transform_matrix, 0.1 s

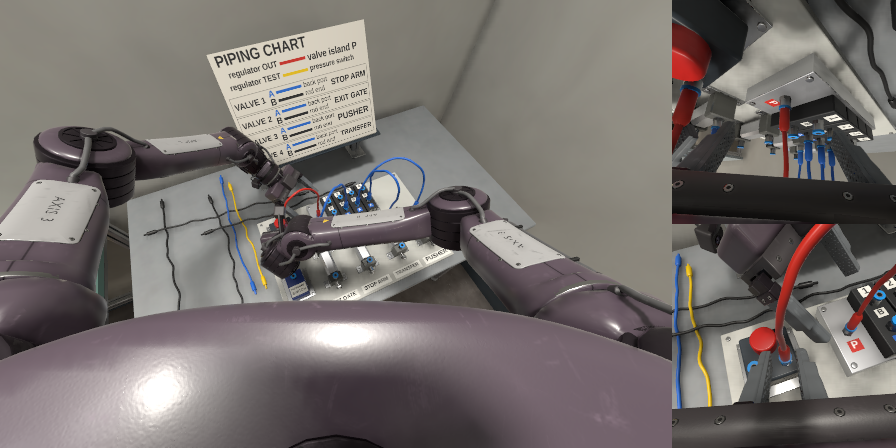R 440 144 930, 70 12 -71, 17 -99 0, 24. L 530 93 924, -25 -68 -69, 94 -35 1, 99. Base. Head 0 62. Camera 122 2 1565, 47 0 -88, 0 -100 0
right matrix: 0.695 0.169 0.698 0.440 0.119 -0.986 0.120 0.144 0.709 0.000 -0.705 0.930; gripper: 0.024
left matrix: 0.251 0.935 -0.250 0.530 0.644 -0.354 -0.678 0.093 -0.723 0.009 -0.691 0.924; gripper: 0.099
base: 0.000 0.000 0.000
head: 0.001 1.081

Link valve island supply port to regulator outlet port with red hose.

right matrix: 0.695 0.170 0.699 0.440 0.118 -0.986 0.122 0.144 0.710 -0.002 -0.705 0.930
left matrix: 0.254 0.935 -0.248 0.530 0.650 -0.355 -0.672 0.094 -0.716 0.009 -0.698 0.924; gripper: 0.100
head: -0.001 1.082
